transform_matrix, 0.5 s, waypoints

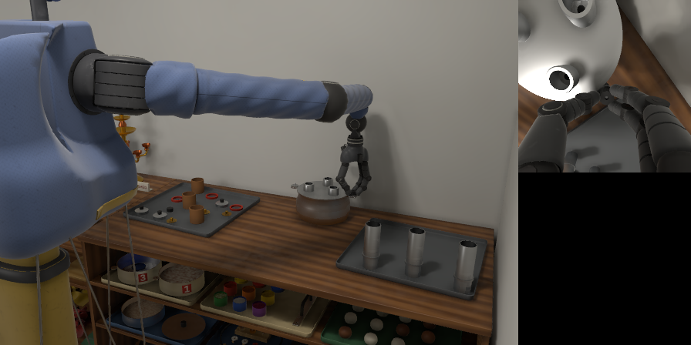R 931 -559 136, 0 0 -100, 73 -69 0, 14, tips 0 -19 176, 15 18 178, -15 17 178. Base. Camera -838 -1066 823, 84 43 -32, 46 -89 -1
matrix: 0.688 0.725 0.003 0.931 0.725 -0.688 -0.003 -0.559 -0.001 0.004 -1.000 0.136; gripper: 0.014; thumb: 0.000 -0.019 0.176; index: 0.015 0.018 0.178; middle: -0.015 0.017 0.178
base: 0.000 0.000 0.000

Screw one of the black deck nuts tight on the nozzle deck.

matrix: -0.130 0.991 0.003 0.931 0.991 0.130 -0.006 -0.562 -0.006 0.002 -1.000 0.141; gripper: 0.026; thumb: 0.000 -0.024 0.177; index: 0.015 0.025 0.178; middle: -0.015 0.025 0.178
